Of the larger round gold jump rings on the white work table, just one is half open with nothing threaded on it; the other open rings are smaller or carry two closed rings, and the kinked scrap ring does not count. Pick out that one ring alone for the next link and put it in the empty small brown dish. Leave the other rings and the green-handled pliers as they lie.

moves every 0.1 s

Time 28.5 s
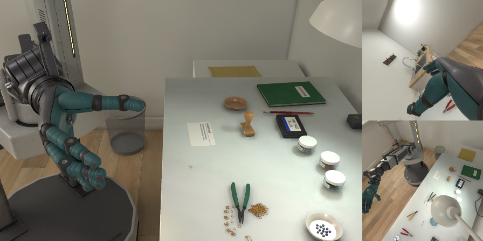C535 R480568344595499469470512405093t515490622i521603619m504605623r487605619l472601598e431580405

R500500499
Rm500499500
Ri498500500m500485501r500493502l500498501
Ri496500500m500461494r500464501l501481507
Ri495500500m501442477r501442485l504457503
Rm502448466r503438464l509439482
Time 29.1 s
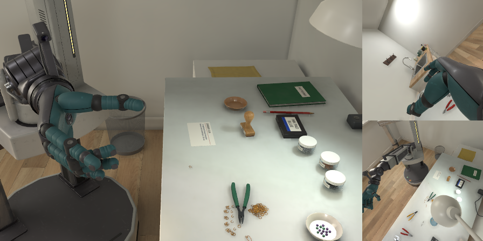C535 R479568343595498469470512405075t515490622i517603619m505556612r487559616l474572605e431580405

Rm502469470r504460461l509451468
Ri499500500r503483471
Rm501497493l503492483
Rl502498494
R504505502500499502500t500504500i500497501r500500497l502499497
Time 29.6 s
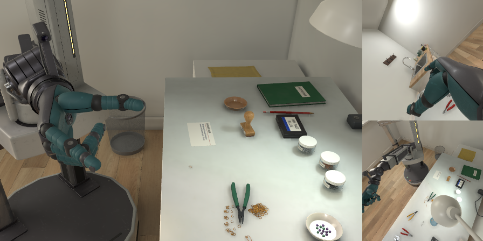C535 R480568344595499469470511405065t515490622i516603619m506537587r491532579l481532572e431580405

R508511506499499505500t500508500i500494502
R513519510499498509500t500510500i499491503r500500499l501500499
R516525514499496512500t500511499i499490502
R518530517499495515500t500510496i499490497
R518533519499494516500t500511489i500490492
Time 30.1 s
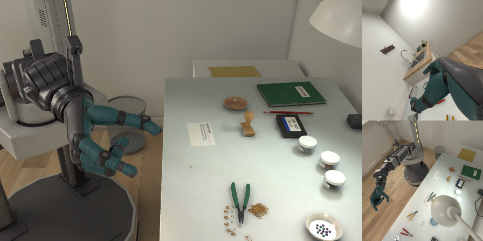C535 R487581351595517475474504404042t515506620i515589620m506537587r491532578l482532571e434585409

R518534520500493517500t500510487i501490487
R518535520500493518500t501510489i502490487
R518534520500493517500t501509492i502490491
R518535520500492517500t501509495i501490496
R518534520500492517500t501510497i501491499
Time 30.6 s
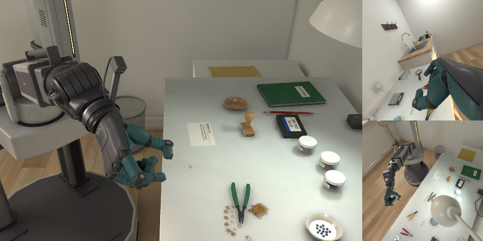C535 R496600362588546487486497401019t517521605i517573606m506537587r491532578l482532571e441590415

R519534520500493518500t501511498i501491499
R520534520500493518500t501511499i501490499
R520534519500493517500i501495499
R521535519499493517500t500505500i501495499
R522535520499492517500t500503500i500498500
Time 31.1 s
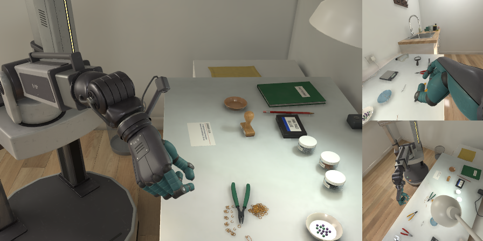C535 R507620373570571496500493400001t517534604i518563604m507536587r491532578l482532571e452596420

R522534520498492517500t500498498i501493497m500499498r500499498l501500499
R522534519498493517500t500496500i500499500m499500500r500500499l501500500
R523534520497493517500t500499500i500499500
R523534520497493517500t500503501m500500501l500500501
R523534520497493517500
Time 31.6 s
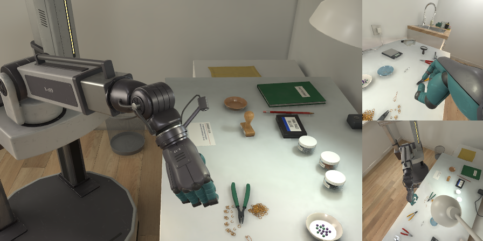C535 R518639384546589499516491402000t517534604i519560604m506536587r492532578l482532571e467603426

R523535520498493517500t501506497i502493496m500499498r500499498l501500499
R523536521498492516500t502512493i503487492m500498496r500499496l502499497
R522537520499492516500t500502499i500498499m500501500r500499500l501501500
R519535518501493516500t499497503i498506504m500501502r500500501
R516532514503494514500i498507504l500501502
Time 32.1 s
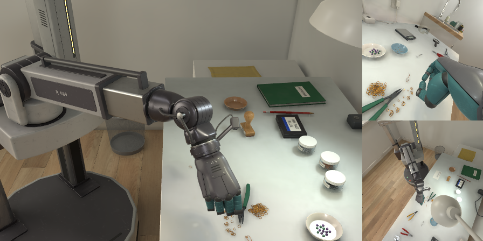C535 R528658395518598502531497405000t518538603i519557603m506536586r492531578l482532570e485613432

R511527510504495511500i499504502
R506521506505497508500
R503515503505498505500
R502510501504499503500
R500506500503499502500
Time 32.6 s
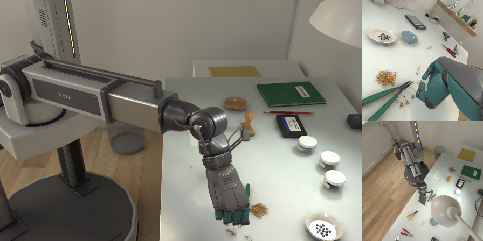C535 R531667398506599510535507407000t517536604i519559604m506536587r492531578l482532570e493618430

R500503500
R500501499501500501500
hold
R500500499
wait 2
R503504500
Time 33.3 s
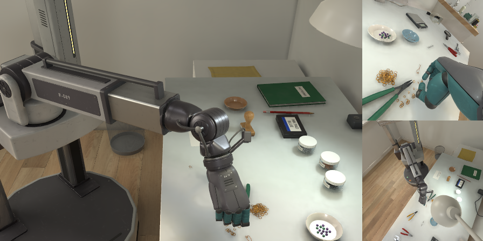C535 R531668398505599511535509407000t517536604i519559604m506536587r492531578l482532570e494619430

R507508501
R507510501
R506511501
R503512500
R501512499
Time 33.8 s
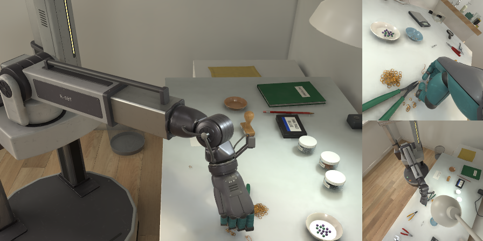C535 R534673399505599511535509407000t517536604i519559604m506536587r492531578l482532570e497623430

R500510499
R500507499
R499505499
R499504499
hold
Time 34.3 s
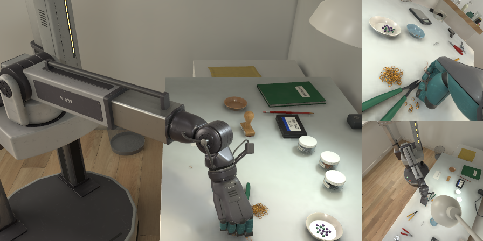C535 R533677399505599511535509407000t517537604i519559604m506536587r492531578l482532570e496626430

hold
hold
hold
R500502499t500499501i500501501
hold
hold
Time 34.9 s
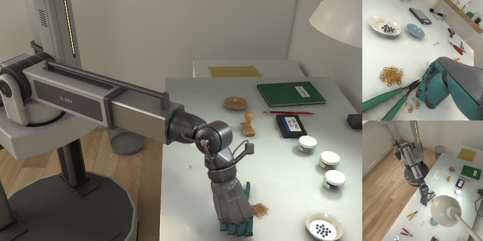C535 R533677399505599511535509407000t517537604i519559604m506536587r492531578l482532570e496626430

Rt500498501
R500503500t500500501i499500501
Rt500504501i500496500
R500502500
Rt500504500i500496499
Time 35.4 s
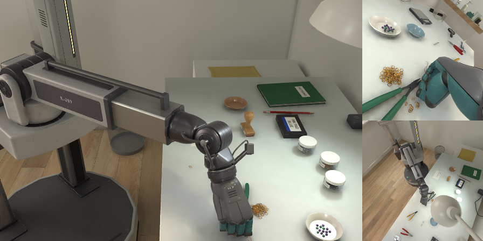C535 R533677399505599511535509407000t517539604i519556603m506536587r492531578l482532570e496626430

Ri500497499
R500502499t500498499i500499499
Rt501501498i501496498m500499497r500499497l501500498
Rm500498496r500499496l502499496
Rt501503499m500498496r500499496
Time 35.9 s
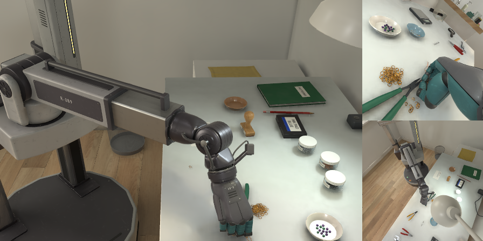C535 R533677399505599511535509407000t518539603i520554602m506535584r492531576l482532568e496627430

R500500499m500498496r500499496l502499496
R500498499m500498496r500499496l501499496
R500497500t500502499m500499496r500499496
R500494500m500499496r500499496l500500498
R500491499t500502499m500500497r500500497
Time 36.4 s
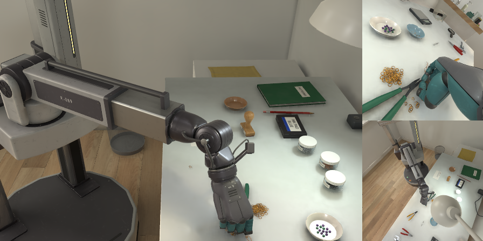C535 R533676399505599511535509407000t518539603i520553602m506533579r492529571l483530563e496625430

R499489499l500501500
R499488499m500501500l500501501
R499488499m500501501l501501502
R500488499r499500500
R500492499m500500501
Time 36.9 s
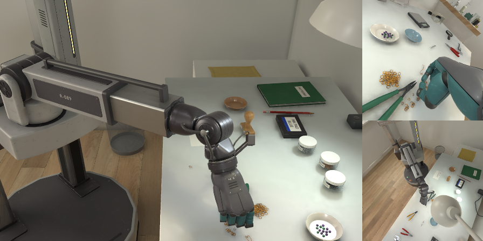C535 R533670399505599511535509407000t518539604i520553602m506534578r492529570l483531563e496620430

Ri500499499m500500501l500500502
hold
Rm500500501
hold
hold
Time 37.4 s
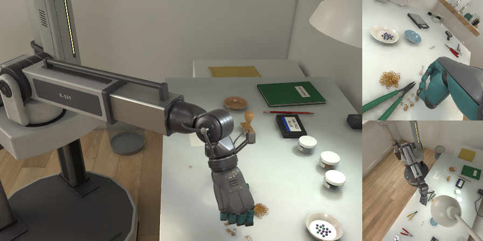C535 R533669399505599511535509407000t518539603i520553602m506534579r491529571l482531563e496620430

R501494506498499498500
R503487514496498495500
R505481523494496493500
R506479529493495492500r500501500
R507477536493494491500
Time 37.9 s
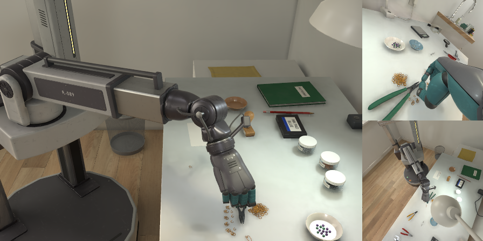C535 R536662407513599504540498408000t518539603i520553602m506534579r491530571l482531563e493617441

R508477541493493492500
R508479544494493493500
R508481544495493493500
R507482546496492494500
R507483546497492495500
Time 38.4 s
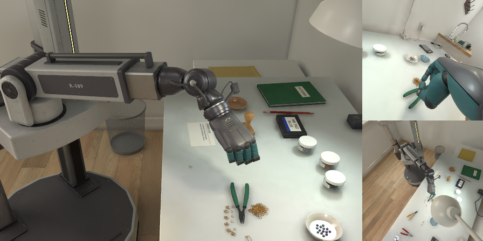C535 R540651431526596495550482415000t518539603i520553602m506534579r491530572l482531564e487613463

R507485546498492496500
R508487547498492496500
R507489547498492497500
R507490547499491497500
R507491547499491498500
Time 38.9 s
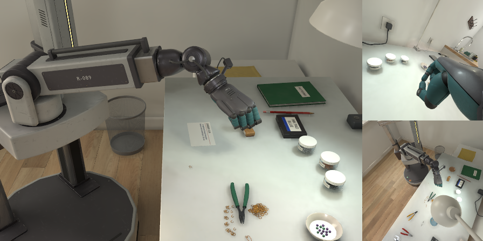C535 R545644456533594494561474425000t518539603i520553602m506534579r491530572l482531564e485610481

R507492547499491498500
R507494549499491499500
R507496548500491500500
R507497548500492500500
R506499548500491500500
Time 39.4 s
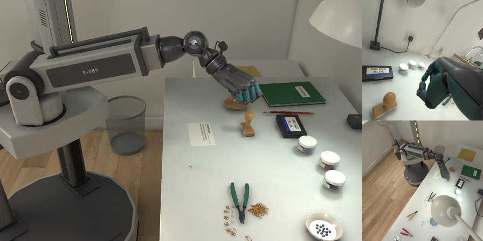C535 R549641483535594497571472435000t518539603i520553602m506534579r491530572l482531564e485608499

R506501548500491501500
R506504548501491502500
R506507548501491503500
R506510547500491504500
R505514545500492505500
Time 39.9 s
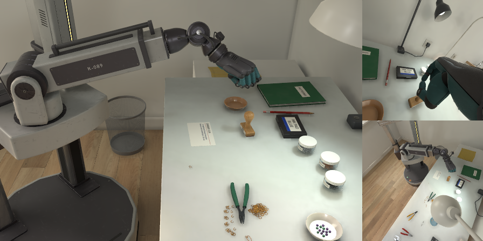C535 R552643509531595502581474448000t518539603i520553602m506534579r491530572l482531564e488609515

R504519544501492506500
R503526540501492507500
R502531535501493508500
R501533526501495508500
R500530516500496508500
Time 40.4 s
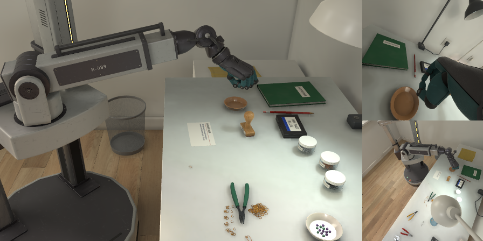C535 R553658529518598505590486458000t518539603i520553602m506534579r491530572l482531564e494616528

R500524508500497506500
R499519504500499505500
R499512501
R500507500500500502500
hold
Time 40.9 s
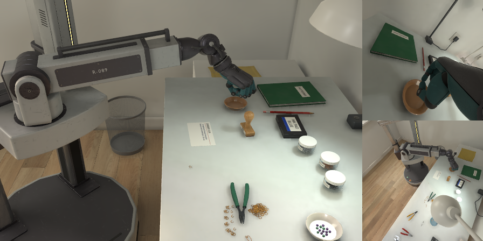C535 R552667532511599505591492460000t518539603i520553602m506534579r491530572l482531564e496622530

hold
hold
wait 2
R500499497
hold
hold
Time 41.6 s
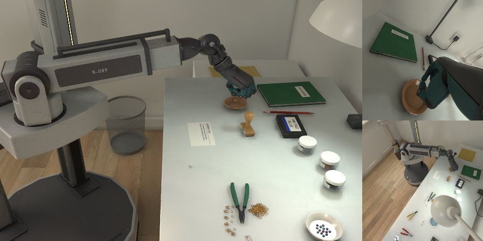C535 R552667532510599505591493460000t518539603i520553602m506534579r491530572l482531564e497622530

hold
R497504499
R494509498501500500500
R494512498
R496512498
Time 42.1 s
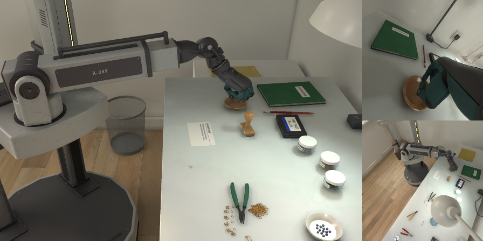C535 R551670532510599506591493460000t518539603i520553602m506534579r491530572l482531564e495624529

R498511498
R499509498
R500506499
R500505499
R500503499
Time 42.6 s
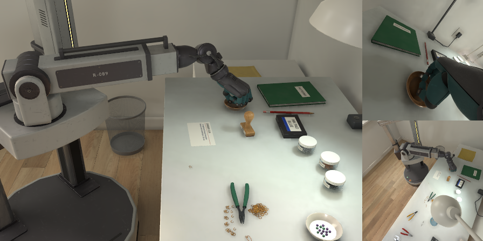C535 R550675532510599506591493460000t518539603i520553602m506534579r491530572l482531564e494628529

R500502499
hold
hold
hold
Rt500501500m500501501l501500502
Rt500499500i500502501m500501503r500500502l500500503
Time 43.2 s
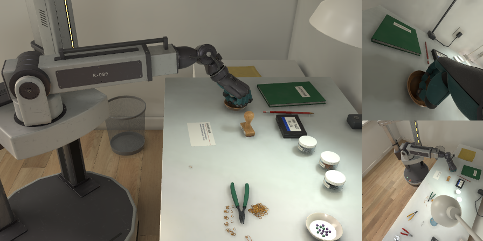C535 R550675532510599506591493460000t518539603i520553602m506534579r491530572l482531564e494629529

Rt500498500i499505501m500502505r500501503l500501506
Rt500498501i499505502m500502504r500501503l500501506
Rt500498501i499504501m500501503r500501503l500501503
Rm500501503l500501502
Rr500500501
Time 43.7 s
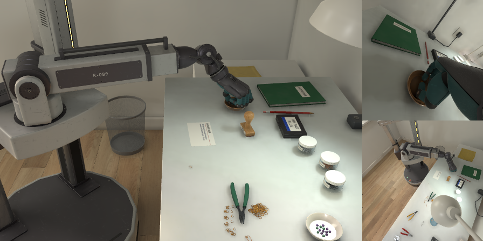C535 R550675532510599506591493460000t517537604i519559604m507536585r492532577l482532569e494629529

hold
hold
R500496499
R500492499
R500486499
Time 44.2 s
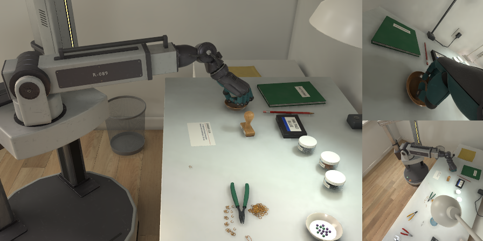C535 R550673532510599506591493460000t518537604i519559604m507536586r492532578l482532570e494627529

R500481499t500498500i500502501
R500473499t500495500i499505501
R500466499500500498500t500492501i499508501
R500459499500501496500t499490500i498510501
R499458499501502493500t499490501i499511500
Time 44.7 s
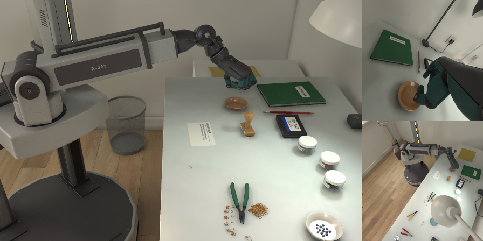C535 R550656532514599506591489459010t517527605i517568605m507536586r492532578l482532570e493615529

R499463499501503491500t499491502i499509500
R499471499500503491500t500495501
R499480499500503492500
R499488499501502493500t500499499
hold
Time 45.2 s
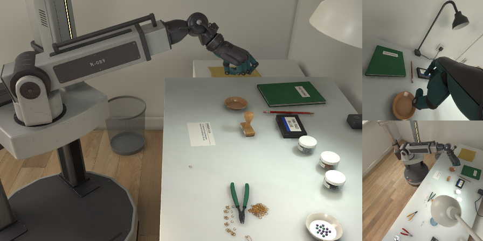C535 R550644532528596506586477455020t517521605i517576605m507536586r492532578l482532570e487609530

R500499499
hold
hold
hold
hold
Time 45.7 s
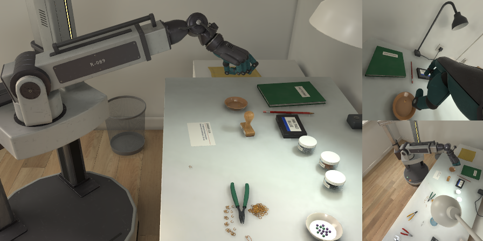C535 R550644532528596505586477455020t517520605i517576605m507536586r492532578l482532570e487609530

hold
hold
hold
hold
hold
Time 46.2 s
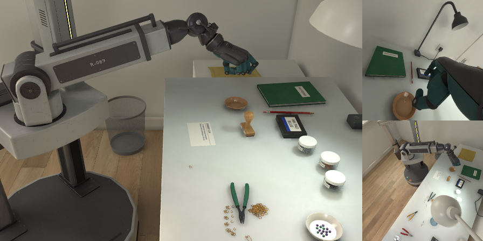C535 R550644532528596505586477455020t517520605i517576605m507536586r492532578l482532570e487609530

done
